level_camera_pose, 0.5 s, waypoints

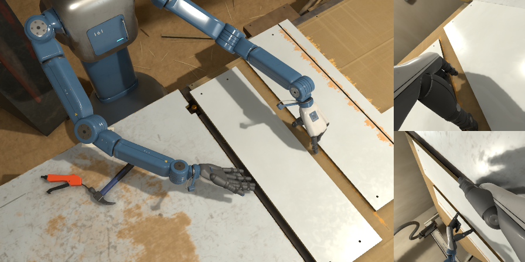R 125 1620 665, 87 -39 29, 47 85 -25, 39, tips 79 147 105, 37 200 143, 7 216 146, -23 202 141, -56 171 126. L 424 1729 848, 0 100 1, -53 0 85, 97, tips 21 15 175, 22 -143 178, 9 -62 106, -14 -57 94, -30 -55 85. Camera 1768, -4 89 46, 100 5 0
R531905416587461529547585475039t500500500i500500500m500500500r500500500l500500500 L606932462500600501447500585097t500500500i500500500m500500500r500500500l500500500

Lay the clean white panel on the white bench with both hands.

R536907419587461529546585476041t499501501i501504495m497503497r495507492l499503495 L604933460500600501448500585097i500495498
